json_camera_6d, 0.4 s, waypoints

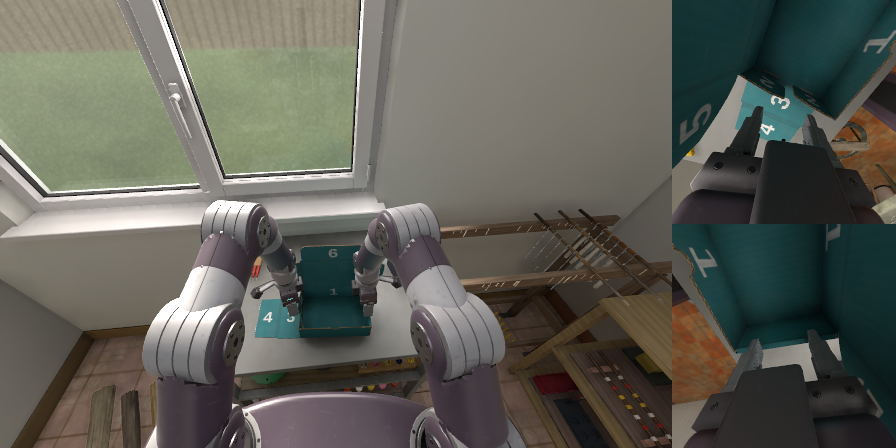R 102 260 836, 8 72 69, -4 -69 72, 66. L -145 259 822, 0 72 69, 30 66 -69, 58. Base. Camera 853, 0 -72 -69
{"right": {"position": [0.102, 0.260, 0.836], "rotation": [-0.996, 0.083, 0.026, -0.038, -0.688, 0.725], "gripper": 0.066}, "left": {"position": [-0.145, 0.259, 0.822], "rotation": [0.953, -0.210, 0.219, 0.303, 0.659, -0.688], "gripper": 0.058}, "base": [0.000, 0.000, 0.000]}

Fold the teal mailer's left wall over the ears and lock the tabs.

{"right": {"position": [0.103, 0.268, 0.844], "rotation": [-0.997, 0.075, 0.028, -0.031, -0.683, 0.729], "gripper": 0.066}, "left": {"position": [-0.213, 0.264, 0.823], "rotation": [0.548, -0.576, 0.607, 0.837, 0.379, -0.395], "gripper": 0.058}, "base": [0.000, 0.000, 0.000]}
